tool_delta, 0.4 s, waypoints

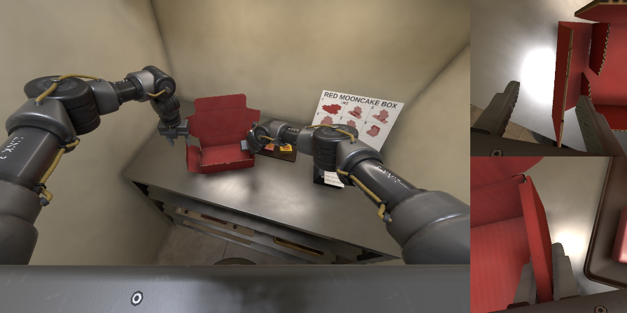R 70 720 572, -8 86 50, 99 0 16, 9. L -235 601 504, 0 100 1, 100 0 -1, 62. Base. Head 0 54. Camera 1593, 0 81 58, 100 0 0

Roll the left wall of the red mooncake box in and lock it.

R493499512500502500499 L491432511499494505500 B500500500 E501499
